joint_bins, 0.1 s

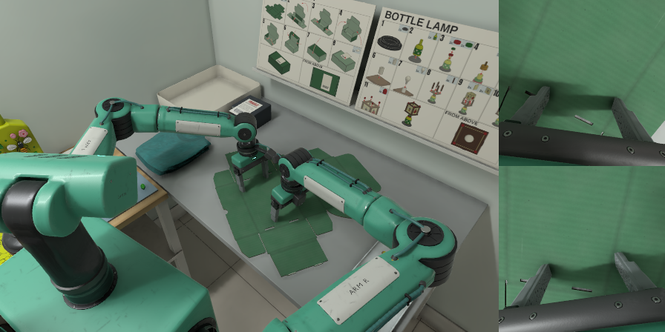R joints 95 25 -101 96 94 -72 -3, 594 -39 16, 4 14 -99, 95 -30 0, 91. L joints 95 30 -103 87 101 -75 -53, 641 115 16, -3 -13 -99, -96 29 -1, 89. Torso joints 445. Base. Camera -18 -377 837, 58 45 -67, 57 -82 -5

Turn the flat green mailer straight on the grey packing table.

128 127 129 125 130 127 120 209 129 128 127 130 127 129 135 209 128 128 128 128
